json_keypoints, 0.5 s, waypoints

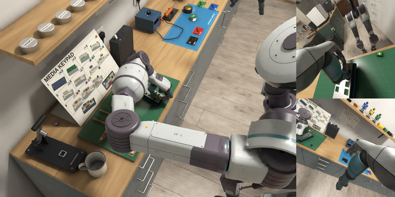R 327 -561 405, 0 0 -100, 100 -9 0, 119, tips 21 -14 152, 30 130 154, 6 130 155. L 580 -137 39, 0 -1 -100, 96 27 0, 3, tips 24 -42 133, 27 -74 135, 9 -56 78. Camera 262 696 1097, 27 -58 -77, -90 -43 1
{"right": {"points": [326.9, -561.0, 525.3, 257.9, -554.6, 405.2, 396.3, -567.3, 405.4], "thumb": [21.3, -13.6, 151.9], "index": [29.9, 129.6, 153.6], "middle": [5.8, 130.3, 154.5]}, "left": {"points": [580.3, -135.7, 159.4, 591.0, -133.9, 39.4, 569.2, -140.1, 39.4], "thumb": [24.5, -41.9, 133.1], "index": [26.9, -74.2, 135.0], "middle": [8.8, -55.8, 78.2]}}

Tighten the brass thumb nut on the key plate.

{"right": {"points": [326.4, -561.7, 524.9, 257.4, -555.6, 404.8, 395.9, -567.2, 405.0], "thumb": [21.2, -13.5, 151.9], "index": [30.0, 129.5, 153.6]}, "left": {"points": [576.1, -137.7, 159.1, 584.8, -141.1, 39.0, 566.4, -133.4, 39.2], "thumb": [24.7, -46.0, 130.8], "index": [26.9, -69.6, 132.8], "middle": [8.8, -55.9, 78.1]}}
